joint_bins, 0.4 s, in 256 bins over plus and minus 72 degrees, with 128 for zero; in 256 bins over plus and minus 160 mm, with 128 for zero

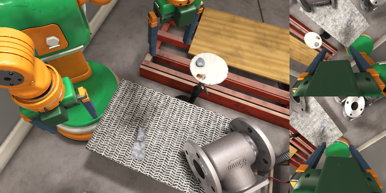R joints 111 2 -85 80 110 -98 81, 328 27 621, 0 0 -100, 0 -100 0, 80. L joints 17 122 6 117 129 -96 26, 244 296 658, 0 0 -100, 0 -100 0, 80. Torso joints 374. Camera 513 120 1036, -39 16 -90, 38 92 0

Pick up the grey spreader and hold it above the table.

119 142 122 162 113 141 129 220 148 110 94 151 102 142 129 223 128
